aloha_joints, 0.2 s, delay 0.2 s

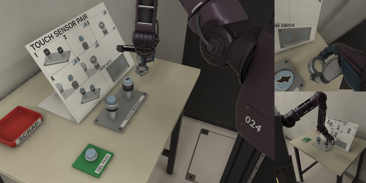R joints 6 126 -89 131 -136 44 -4, 32 -520 102, 1 0 -100, -65 -76 -1, 44, tips 13 11 105, 20 68 105, 5 68 105, -9 36 47, -18 35 43. Torso joints 671. Base. Camera 497 112 630, -44 -63 -63, -82 57 0
[0.110, 2.207, -1.553, 2.278, -2.368, 0.775, -0.062, 0.55, 0.013, 0.011, 0.105, 0.020, 0.068, 0.105, 0.005, 0.068, 0.105, -0.009, 0.036, 0.047, -0.018, 0.035, 0.043, 0.671, 0.000, 0.000, 0.000]

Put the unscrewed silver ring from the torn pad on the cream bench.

[0.093, 1.956, -1.605, 1.989, -1.962, 0.715, 0.007, 0.36, 0.015, 0.043, 0.096, 0.018, 0.051, 0.102, 0.005, 0.052, 0.101, -0.009, 0.036, 0.046, -0.018, 0.035, 0.043, 0.671, 0.000, 0.000, 0.000]
